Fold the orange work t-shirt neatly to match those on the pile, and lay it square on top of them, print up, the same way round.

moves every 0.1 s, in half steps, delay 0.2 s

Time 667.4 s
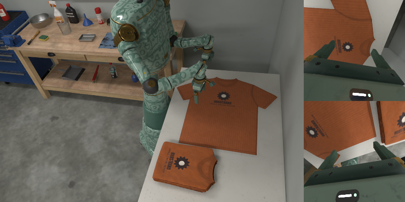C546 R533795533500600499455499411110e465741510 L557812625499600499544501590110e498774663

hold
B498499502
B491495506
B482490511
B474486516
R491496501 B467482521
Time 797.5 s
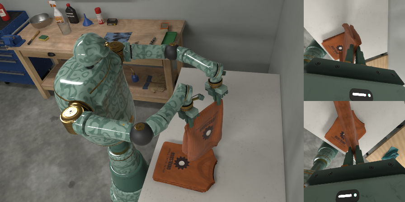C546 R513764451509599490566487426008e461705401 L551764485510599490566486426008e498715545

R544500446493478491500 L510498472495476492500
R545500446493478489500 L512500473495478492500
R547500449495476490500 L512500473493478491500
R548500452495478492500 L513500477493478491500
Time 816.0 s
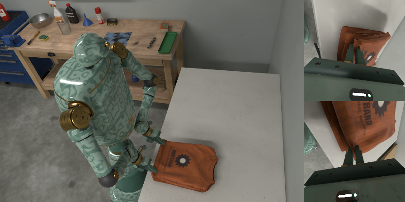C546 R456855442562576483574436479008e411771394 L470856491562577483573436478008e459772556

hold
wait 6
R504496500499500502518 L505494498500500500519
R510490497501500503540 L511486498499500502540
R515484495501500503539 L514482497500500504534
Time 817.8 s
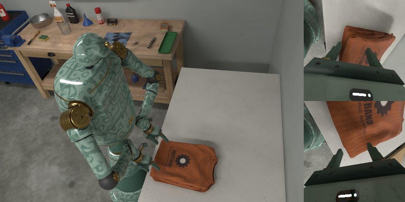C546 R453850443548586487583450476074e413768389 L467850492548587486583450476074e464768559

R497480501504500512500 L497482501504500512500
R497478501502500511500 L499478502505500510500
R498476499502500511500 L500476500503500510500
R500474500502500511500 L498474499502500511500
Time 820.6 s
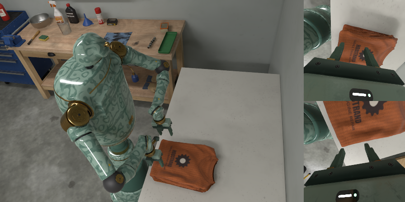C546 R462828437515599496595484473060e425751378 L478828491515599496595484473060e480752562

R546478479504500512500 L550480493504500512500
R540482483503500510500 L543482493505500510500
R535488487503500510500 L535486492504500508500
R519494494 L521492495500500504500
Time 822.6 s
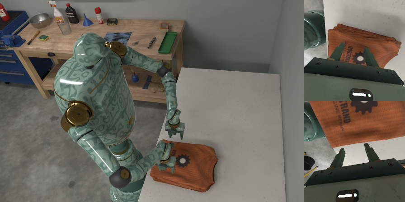C546 R474836431500600500596500472060e431751382 L490836488500600500596500472060e482752553

R497550501 L497548501
R499546502 L499544502
R501540503 L501540503
R499532502 L501534503
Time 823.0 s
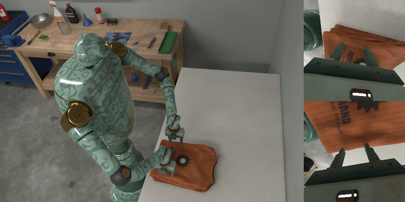C546 R474847431500600500596501472060e430756387 L490847488500600500596500472060e478757550

R499526502 L499526502
R500516500 L499516502
hold
hold
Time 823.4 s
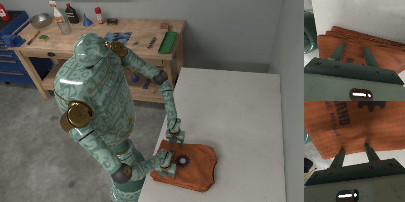C546 R474855432500600500596500472060e430760391 L490855488500600500596500472060e475761547

hold
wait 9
R500484500 L500482500
R500466500 L501464498
R503456499 L503454497
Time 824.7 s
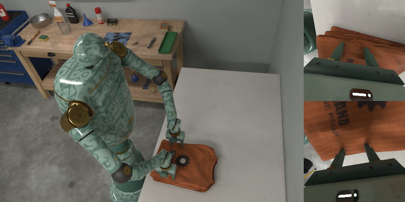C546 R474855432500600500596500472060e430760392 L490856488500600500596500472060e475761547

R506454496 L505456498
R513458494 L513460494
R522466491 L522466491
R539472487 L539472487
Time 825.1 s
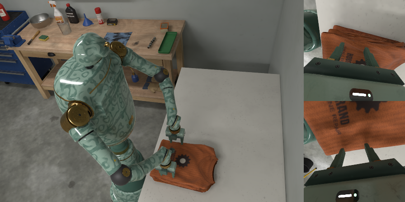C546 R475847432500600500596500472060e430756388 L491847488500600500596500472060e478758550

R556476482e530480507 L556478482
R563484479e532482516 L563486481
R562492476 L563492481
R559500479 L558498481
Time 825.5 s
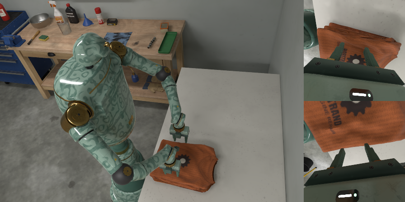C546 R483841429500600500596500472060e434753387 L499841485500600500596500473060e481754548

R552506481 L554506482
R547512481 L549512484
R544516484 L545516487
R539518487 L538518489
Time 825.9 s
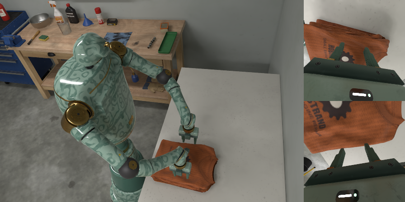C546 R495841424499600501596501472060e440751394 L512841481499600500596501473060e482753538

R531516490 L529516490
R517510494 L517510496
hold
hold
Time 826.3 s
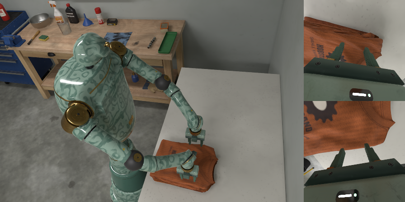C546 R504844421499600501596501472060e445752404 L520844479499600500596501473060e479753526

hold
hold
hold
hold
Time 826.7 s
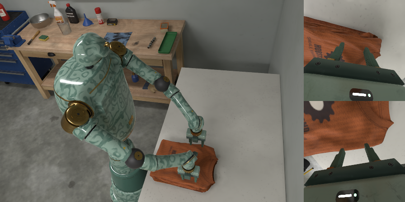C546 R505845421500600500596500472060e445753405 L521845479500600500596500473060e479753525

R497498501
hold
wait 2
R490500503 L493500502
R483500506 L483502506
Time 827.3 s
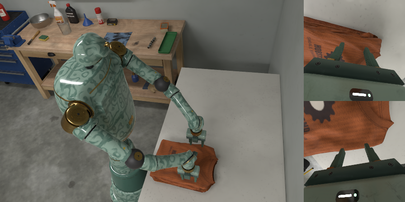C546 R504845421500600500596500472060e445753404 L521845479500600500596500473060e479753525

R474504507 L473504509
R470508512 L468506512
R472512511 L472512511
R479516509 L478516509
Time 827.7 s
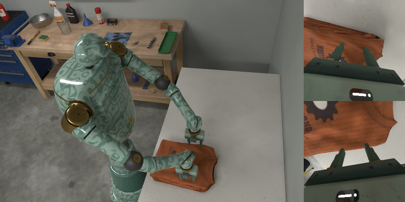C546 R501845422500600500596500472060e443753401 L518845480500600500596500473060e479754529

R486522503 L486522503
R491528501 L494528504
R497530501 L497530503
R499530504 L497530501
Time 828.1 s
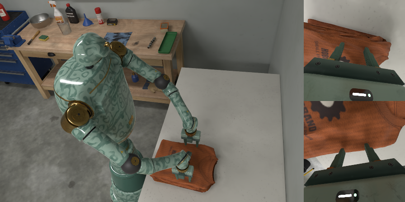C546 R497849424500600500596500472060e440755400 L513849481500600500596500473060e478756532

R497526503 L499528502
R499520502 L500520500
R500512500 L498512499
hold
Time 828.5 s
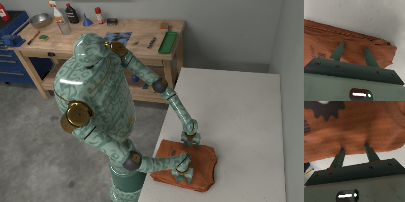C546 R496855424500600500596501472060e440758406 L513855482500600500596500473060e475758527

hold
hold
R498484499 L500484500
R498464499 L497462501e530488545
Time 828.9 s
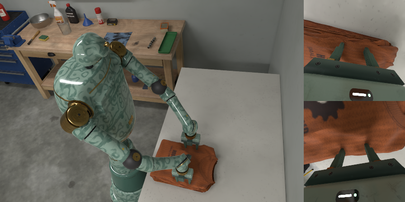C546 R496856424500600500596500472060e441758407 L513857482500600500596500473060e474758525

R498448499e498474448 L497446501e536478554
R497436501500500500506 L497436503500500500506e534474551
R493428502 L497428503
R492426499500500500511 L493426506500500500511
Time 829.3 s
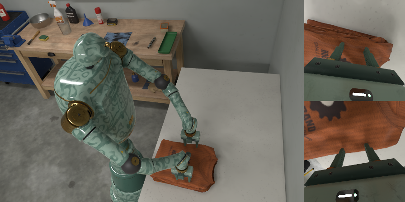C546 R496848424500600500596500472062e440756400 L513848482500600500596500473060e478756533

R490422498 L493420508
R486418497499500502510 L491418514501500503510
R479418494 L487418519501500503500
R475420493502500501509 L483420522500500500509
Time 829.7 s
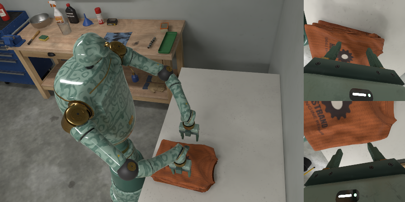C546 R494832424501600500596499472087e439749389 L511832483501600500596499473087e484750543

R473422492 L481422523
R471426491499500502508 L480424525501500503508
R469432491 L481432527501500503500
R469438491499500502506 L483438528500500500506
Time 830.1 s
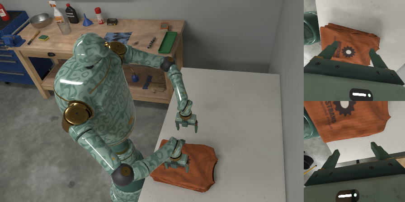C546 R489815423501600501596499472104e436740379 L508815488501600500596499472104e489742554

R473446492 L482446525
R477456494 L483456522
R484476496 L491476514
R494492498
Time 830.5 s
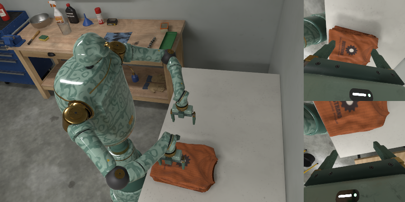C546 R483803421500600500596500472110e433733372 L504803493501600500596499473110e490735562

L500498500
hold
hold
hold
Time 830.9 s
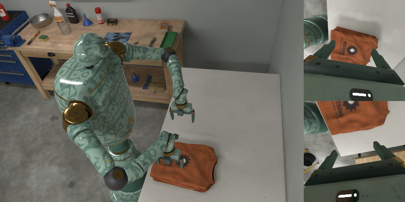C546 R482801421500600500596500472110e432731370 L503801494500600500596500473110e491733564

hold
hold
hold
hold
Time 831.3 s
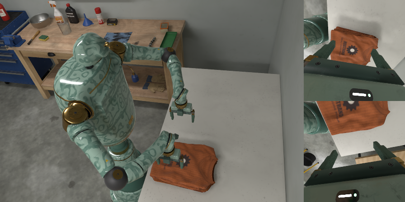C546 R482801421500600500596500472110e433731370 L503801494500600500596500473110e491733564

hold
hold
hold
hold
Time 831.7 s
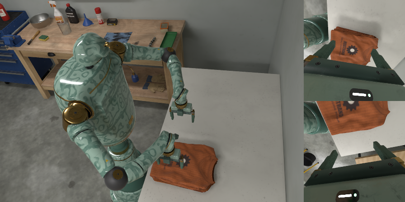C546 R482801421500600500596500472110e433731370 L503801494500600500596500473110e491733564

hold
hold
hold
hold
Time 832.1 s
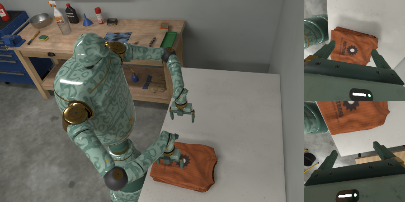C546 R482801421500600500596500472110e433731370 L503801494500600500596500473110e491733564

done
